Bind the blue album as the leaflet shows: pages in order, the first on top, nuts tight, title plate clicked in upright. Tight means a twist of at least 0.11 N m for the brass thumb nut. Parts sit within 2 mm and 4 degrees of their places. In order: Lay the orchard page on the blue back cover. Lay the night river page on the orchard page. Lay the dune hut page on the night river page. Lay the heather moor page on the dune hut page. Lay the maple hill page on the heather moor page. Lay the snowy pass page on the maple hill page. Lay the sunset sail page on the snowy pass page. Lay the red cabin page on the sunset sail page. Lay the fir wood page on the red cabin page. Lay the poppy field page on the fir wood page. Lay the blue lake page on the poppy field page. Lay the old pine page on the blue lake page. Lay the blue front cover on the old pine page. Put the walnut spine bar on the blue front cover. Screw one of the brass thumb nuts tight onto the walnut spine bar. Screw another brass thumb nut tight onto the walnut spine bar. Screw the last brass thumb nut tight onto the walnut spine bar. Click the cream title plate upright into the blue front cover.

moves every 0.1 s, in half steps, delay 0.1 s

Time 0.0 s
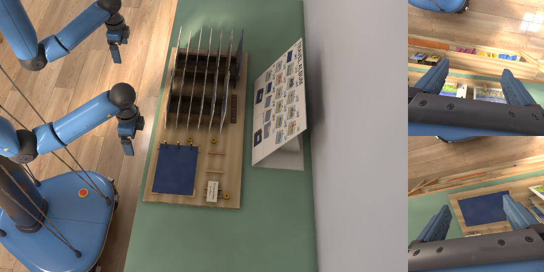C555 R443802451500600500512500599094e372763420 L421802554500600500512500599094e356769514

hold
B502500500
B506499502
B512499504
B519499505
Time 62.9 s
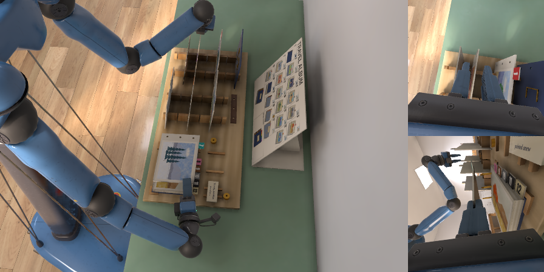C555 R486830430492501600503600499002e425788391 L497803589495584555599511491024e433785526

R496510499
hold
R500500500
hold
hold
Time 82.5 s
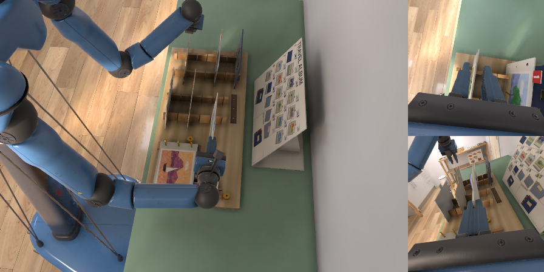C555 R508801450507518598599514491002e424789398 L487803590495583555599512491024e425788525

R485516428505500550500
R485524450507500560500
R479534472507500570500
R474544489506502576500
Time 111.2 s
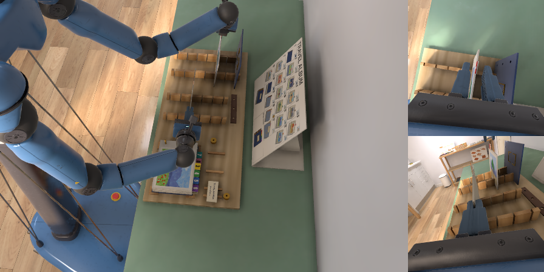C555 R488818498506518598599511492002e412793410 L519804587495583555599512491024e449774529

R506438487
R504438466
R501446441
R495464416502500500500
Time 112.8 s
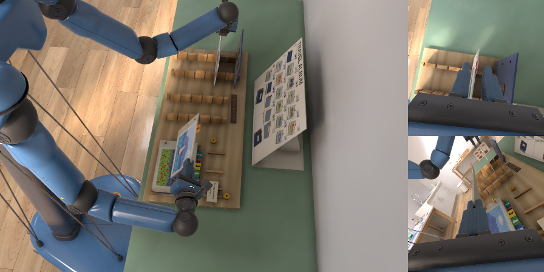C555 R489806434499515599580560491002e412793395 L519804587495583555599512491024e449774529

R496558491504504576500
R487558492505504572500
R483556493503502564500
R481552494502502553500
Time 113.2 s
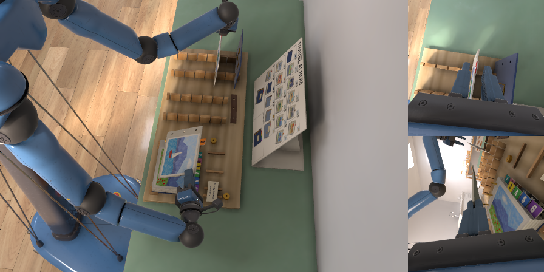C555 R489818432494510599532594493002e418791393 L519804587495583555599512491024e449774529

R483542495503502541500
R488530498502500525500
R494520499500500510500
R498512500
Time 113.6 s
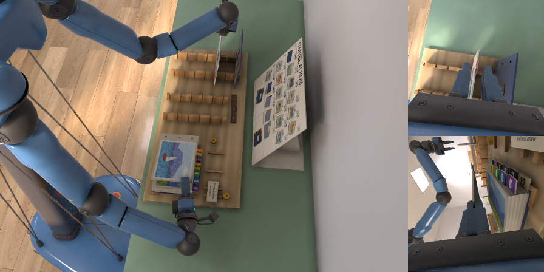C555 R485828431492505600501600495002e421790392 L519804587495583555599512491024e449774529

hold
hold
hold
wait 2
R498500498500498500500
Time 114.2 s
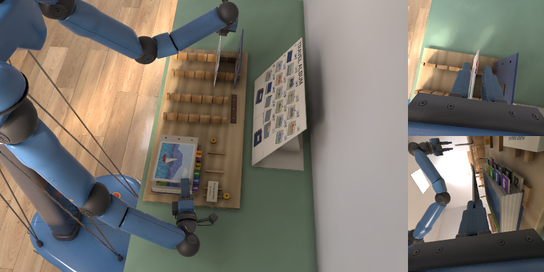C555 R485830431493506600500600494002e421790392 L519804587495583555599512491024e449774529

R499500496
R501498496500498500500
hold
hold
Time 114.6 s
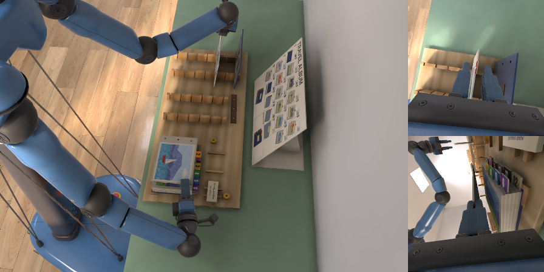C555 R485830430491506599500600494002e422789392 L519804587495583555599512491024e449774529

hold
L498510500
R498500498 L498522500
R500502498 L496534499
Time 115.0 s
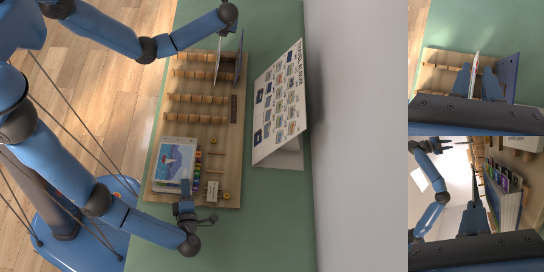C555 R485830430491506599500600494002e422789392 L518805587495584555599512491024e448774529

R500504500 L496544499
R500508500 L496546497
R500510500 L496538497
R498510500 L498526500
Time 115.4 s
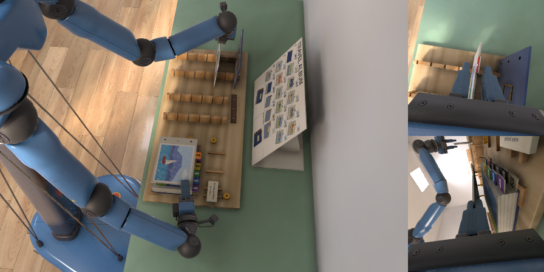C555 R485831430491506599500600494002e423789391 L518815587495583555599512491024e446776528

R498510500 L498512500500500500476
R500510500
R500506500
R500504500
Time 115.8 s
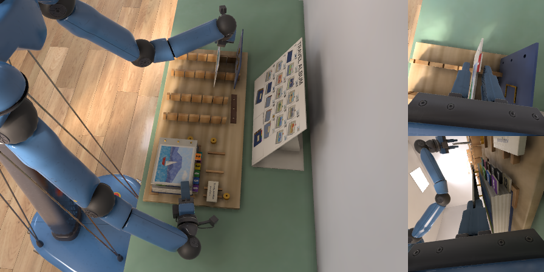C555 R485833430491506599500600494002e425788391 L517817587495583555599512492024e446777528

hold
hold
hold
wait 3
R500496500
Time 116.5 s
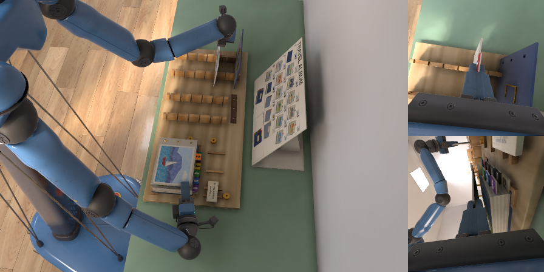C555 R485834430491505599500600495002e425788390 L517817587495583555599512491002e446777528

R500494500
R502494500
R502494500
R500498500
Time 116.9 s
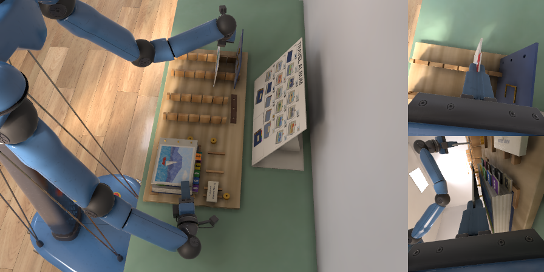C555 R485833430491506599500600494002e424788391 L517817587495583555599512491002e446777528

R500504500
R500506498
R500504500
R500502500
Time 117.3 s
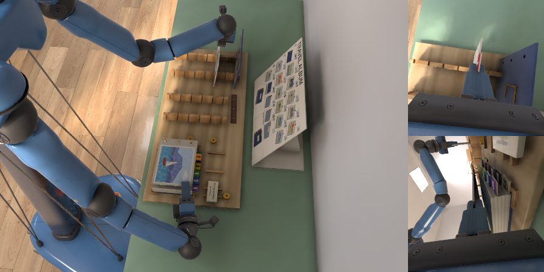C555 R485834430491506599500600494002e425788390 L517817587495583555599512491002e446777528

hold
hold
L502488500
R500502500496500501500 L502474500
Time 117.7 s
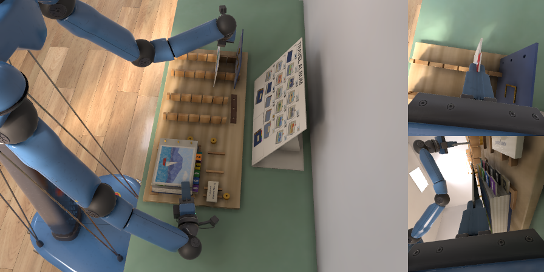C555 R486834430491506599500600494002e426788390 L517817587495583555599512491002e446777528

R500502500494500501500 L502456498501500496500
R498502502496500499512 L502440498499500492500
R498500500 L496426499499500486500
L491418502498500475500
